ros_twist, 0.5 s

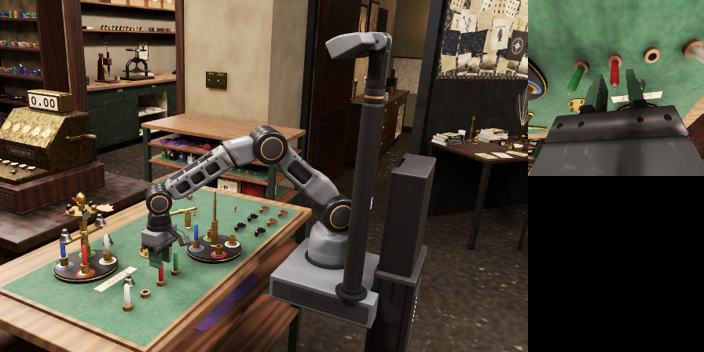R 453 361 93, 0 0 -100, -1 100 0, 31. Base. Camera -301 1276 731, 41 -86 -30, -90 -44 4

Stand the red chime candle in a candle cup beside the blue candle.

twist: {linear: {x: 0.000, y: -0.001, z: -0.058}, angular: {x: 0.00, y: 0.00, z: 0.00}}
gripper: {position: 0.009}
cmd_vel: {linear: {x: 0.000, y: 0.000}, angular: {z: 0.000}}
